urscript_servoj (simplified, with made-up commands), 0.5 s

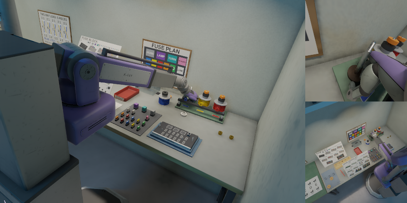R joints 17 71 165 -14 -31 51, 766 -219 15, 27 21 -94, 61 -79 0, 32, tips 16 12 109, 15 83 111, 7 36 86, -8 32 78, -18 32 71. Torso joints 689. Base. Camera -396 -541 656, 77 40 -49, 50 -86 10
servoj([0.3032, 1.2392, 0.165, -0.2359, -0.5378, 0.8844])
rq_move(167)
set_thumb([0.016, 0.012, 0.109])
set_index([0.015, 0.083, 0.111])
set_middle([0.007, 0.036, 0.086])
set_ring([-0.008, 0.032, 0.078])
set_little([-0.018, 0.032, 0.071])
set_torso([0.689])
set_base([0.000, 0.000, 0.0000])

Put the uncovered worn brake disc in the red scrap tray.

servoj([0.2996, 1.2290, 0.169, -0.2445, -0.5299, 0.8952])
rq_move(230)
set_thumb([0.016, 0.023, 0.106])
set_index([0.017, 0.073, 0.105])
set_ring([-0.008, 0.031, 0.076])
set_little([-0.018, 0.032, 0.069])
